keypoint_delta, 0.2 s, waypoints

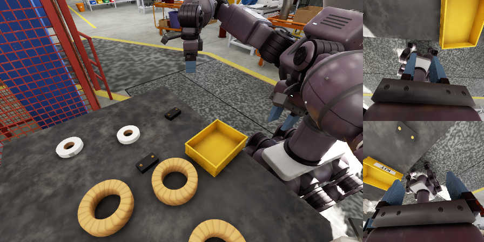R 27 301 687, 1 100 1, -1 0 100, 94. L 270 328 353, -14 99 -10, -47 2 88, 32. Camera 538, -2 67 74, 100 3 0

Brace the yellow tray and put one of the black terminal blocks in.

R483530491480499500516501497 L497525521478496491487496487
